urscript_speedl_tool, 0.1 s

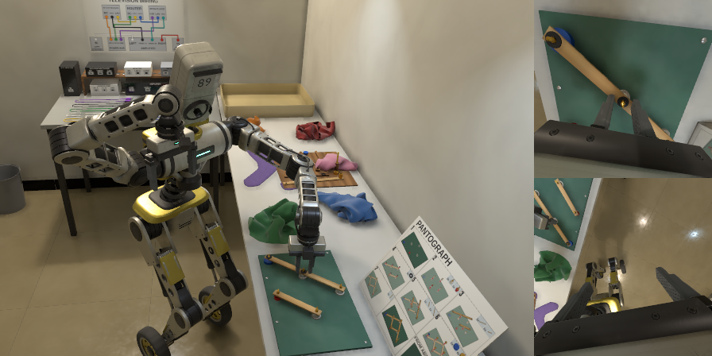R -214 577 965, 0 100 0, -68 0 -73, 110. L 165 958 1056, 0 100 0, 100 0 3, 30. Base. Camera 999, 2 51 86, 100 -5 0

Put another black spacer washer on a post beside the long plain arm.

speedl(in_tool([0.000, 0.000, 0.000, 0.00, 0.00, 0.00]), a=5) # right
rq_move(0) # right
speedl(in_tool([0.000, 0.000, -0.090, 0.00, 0.00, 0.00]), a=5) # left
rq_move(186) # left
set_base([0.000, 0.000, 0.00])
